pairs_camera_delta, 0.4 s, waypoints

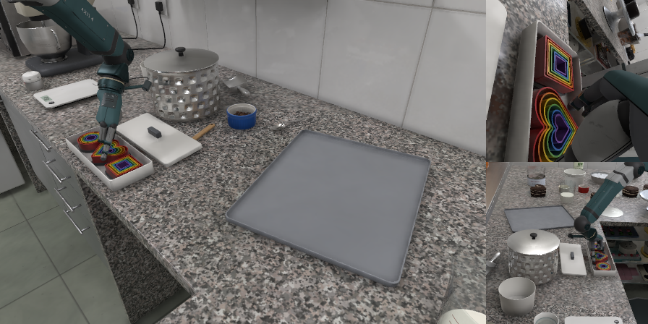R -352 -43 907, -28 83 49, 12 54 -84, 64, tips 15 -7 124, 15 98 126, 7 45 64. Base. Camera 498, -3 -83 -56

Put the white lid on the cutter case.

position x=+13 y=-45 z=-18 rotation rx=+15.8 ry=-15.6 rz=-2.0 grip=-12 thumb thumb_x=+1 thumb_y=+11 thumb_z=+1 index index_x=+0 index_y=-7 index_z=+0 middle middle_x=-1 middle_y=-1 middle_z=+10
